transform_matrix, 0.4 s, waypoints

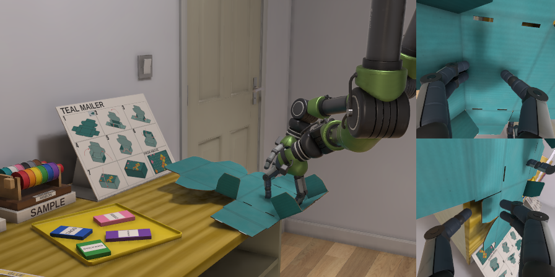R 565 -211 39, 12 77 -63, -33 63 70, 50, tips 0 -34 146, 12 33 147, -12 33 147. L 431 -32 21, 28 3 -96, 96 10 28, 56, tips 0 36 146, 12 -37 147, -12 -38 147. Base. Camera -248 1217 478, 59 -78 -20, -80 -60 1
right matrix: -0.936 -0.330 0.124 0.565 -0.120 0.630 0.767 -0.211 -0.332 0.703 -0.629 0.039; gripper: 0.050; thumb: 0.000 -0.034 0.146; index: 0.012 0.033 0.147; middle: -0.012 0.033 0.147
left matrix: -0.104 0.955 0.277 0.431 0.995 0.100 0.028 -0.032 -0.001 0.278 -0.961 0.021; gripper: 0.056; thumb: 0.000 0.036 0.146; index: 0.012 -0.037 0.147; middle: -0.012 -0.038 0.147
base: 0.000 0.000 0.000

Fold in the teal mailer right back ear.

right matrix: -0.936 -0.329 0.124 0.562 -0.120 0.630 0.767 -0.210 -0.331 0.703 -0.629 0.040
left matrix: -0.104 0.955 0.278 0.431 0.995 0.100 0.028 -0.032 -0.002 0.279 -0.960 0.020; thumb: 0.000 0.036 0.145; index: 0.012 -0.039 0.147; middle: -0.012 -0.036 0.147
